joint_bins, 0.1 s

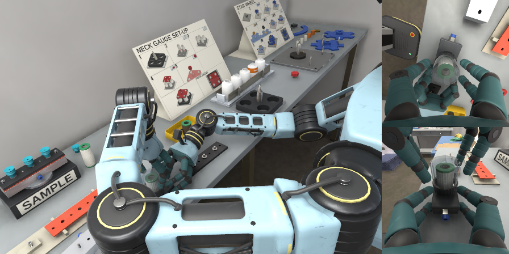R joints 43 0 -44 66 -91 59 -157, 506 176 37, -4 94 -34, 100 5 0, 41, tips 19 -29 131, 19 29 131, -19 32 131, -19 -33 131. L joints 89 48 -84 95 -90 95 68, 504 213 87, 0 -1 -100, 94 34 0, 53, tips 19 34 131, 19 -35 131, -19 -35 131, -19 35 131. Torso joints 645. Base. Camera 28 540 608, 58 -60 -56, -76 -65 -9

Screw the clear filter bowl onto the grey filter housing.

128 128 128 128 128 128 128 95 128 128 128 128 128 128 128 128 128 128 128 128 128 128 128 128 128 128 133 67 128 128 128 128 128 128 128 128 128 128 128 128 128 128 128 128
